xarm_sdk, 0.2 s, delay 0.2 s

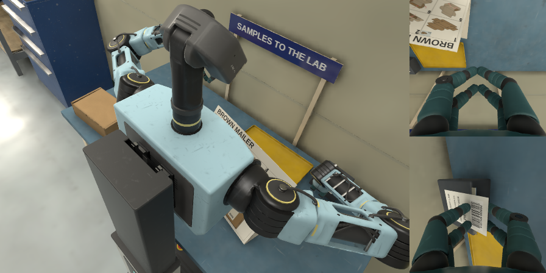R 547 -262 81, 57 -4 -82, -82 6 -57, 23, tips 18 -19 131, 19 19 131, -19 20 131, -19 -19 131. L 404 254 364, 27 0 -96, 0 100 0, 0, tips 19 6 130, 19 -8 130, -19 -6 130, -19 8 130. Base. Camera -233 -314 956, 50 45 -73, 71 -70 6
right.set_servo_cartesian([547.0, -261.9, 80.8, -145.0, 0.1, -94.3])
right.set_gripper_position(171)
right.move_thumb(18.4, -19.5, 130.7)
right.move_index(18.6, 19.3, 131.0)
right.move_middle(-18.6, 19.7, 131.2)
right.move_ring(-18.6, -19.4, 131.3)
left.set_servo_cartesian([404.3, 254.3, 364.3, 179.9, 15.9, 179.8])
left.set_gripper_position(0)
left.move_thumb(18.6, 5.7, 130.3)
left.move_index(18.6, -7.6, 130.2)
left.move_middle(-18.6, -5.6, 130.3)
left.move_ring(-18.6, 7.5, 130.4)
base.move(0.0, 0.0, 0.0)

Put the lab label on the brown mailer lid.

right.set_servo_cartesian([545.5, -261.6, 83.2, -144.9, 0.1, -94.4])
right.set_gripper_position(110)
right.move_thumb(18.4, -16.0, 130.2)
right.move_index(18.6, 15.3, 131.0)
right.move_middle(-18.6, 14.6, 131.2)
right.move_ring(-18.6, -15.3, 131.3)
left.set_servo_cartesian([404.1, 254.3, 364.4, 179.9, 15.9, 179.9])
left.move_thumb(18.6, 4.5, 129.9)
left.move_index(18.6, -3.5, 129.1)
left.move_middle(-18.6, -2.4, 128.8)
left.move_ring(-18.6, 4.3, 129.0)
